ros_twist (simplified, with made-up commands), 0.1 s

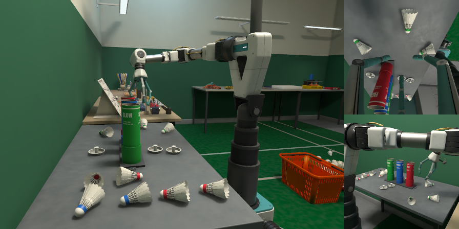R 485 -346 180, 0 35 -94, -88 45 17, 77, tips 0 -45 200, 39 22 200, -39 22 200. Base. Camera 699 935 374, -29 -94 -20, -96 29 2

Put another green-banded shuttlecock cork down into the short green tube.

twist: {linear: {x: -0.040, y: -0.164, z: -0.159}, angular: {x: 0.19, y: 0.02, z: -0.05}}
gripper: {position: 0.078}
thumb: {thumb_x: 0.000, thumb_y: 0.000, thumb_z: 0.000}
index: {index_x: 0.000, index_y: 0.000, index_z: 0.000}
middle: {middle_x: 0.000, middle_y: 0.000, middle_z: 0.000}
cmd_vel: {linear: {x: 0.000, y: 0.000}, angular: {z: 0.00}}
